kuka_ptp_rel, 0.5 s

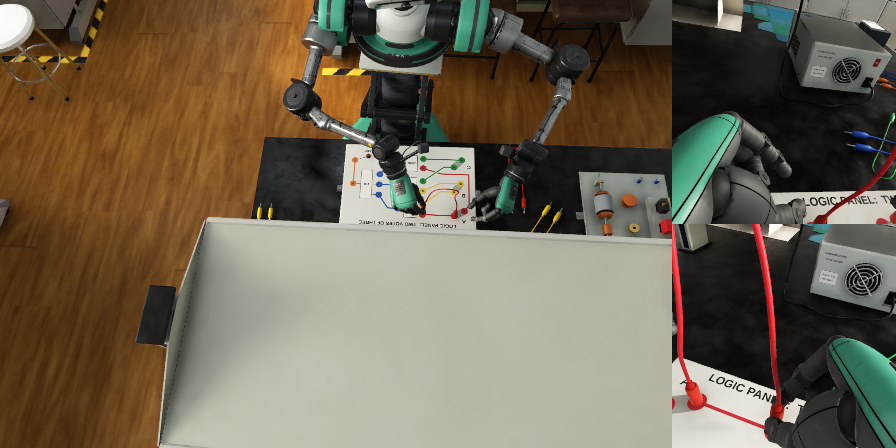R joints 83 15 -70 84 47 -59 72, 612 133 88, -3 51 -86, 99 11 3, 2, tips 16 34 124, 17 55 126, 7 45 62, -10 43 56, -22 42 51. L joints 55 74 -42 101 89 -36 49, 615 277 112, 20 -72 -67, -96 -26 0, 12, tips 15 -28 125, 15 -66 126, 7 -43 74, -10 -40 66, -22 -39 60. Torso joints 168. Base. Camera 1227 91 1396, -37 -14 -92, -17 98 -8

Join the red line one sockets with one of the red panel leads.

R: PTP_REL {A1 -0.77, A2 0.18, A3 -0.27, A4 0.14, A5 -0.69, A6 0.58, A7 0.18}
R: GRIP(0.0)
L: GRIP(11.3)
